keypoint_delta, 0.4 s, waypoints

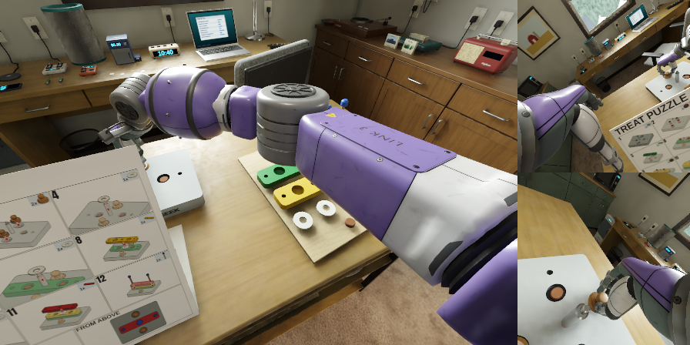R -318 381 416, 0 100 1, -86 0 51, 16, tips 15 31 124, 24 61 125, 6 62 125, -10 43 56. L -512 94 44, 0 100 0, 46 0 -89, 96, tips 15 12 123, 21 -106 124, 4 -106 125, -13 -107 122. Base. Head -27 45. Camera 441, 0 71 70, 100 0 0

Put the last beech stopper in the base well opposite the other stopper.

R500499500504500498496500502t500499500i500501500m500501500r500500500 L500500500
